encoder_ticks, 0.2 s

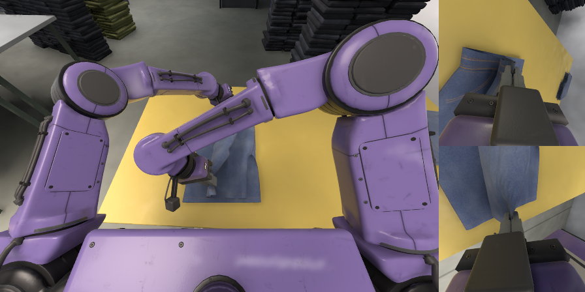R joints 130 -9 72 107 -15 -107 132, 267 25 899, 0 -48 -88, -1 -88 48, 6. L joints 117 0 35 70 2 -21 24, 667 -62 865, 42 -56 -71, -1 -79 62, 7. Torso joints 641. Base. Head 0 58. Camera 119 0 1343, 53 0 -85, 0 -100 0
3533,1950,2871,3266,1881,826,3555,6,3381,2050,2450,2841,2072,1814,2322,7,641,0,0,2048,2047,2707

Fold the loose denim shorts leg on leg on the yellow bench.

3595,1967,2863,3281,1986,734,3566,7,3363,2080,2504,2840,2080,1828,2296,7,641,0,0,2048,2047,2707
